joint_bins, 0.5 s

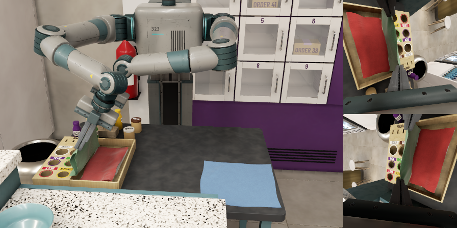R joints 96 27 -107 85 81 -102 -120, 673 -288 139, -3 -50 -86, 7 86 -50, 2. L joints 89 -2 -96 92 -91 53 90, 500 -275 139, -4 -50 -86, -7 -86 50, 2. Torso joints 718. Base. Camera 1724 41 731, -91 -2 -41, -2 100 -1

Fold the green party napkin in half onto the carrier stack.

119 110 123 116 122 125 134 0 115 146 125 141 116 112 123 0 128 128 128 128
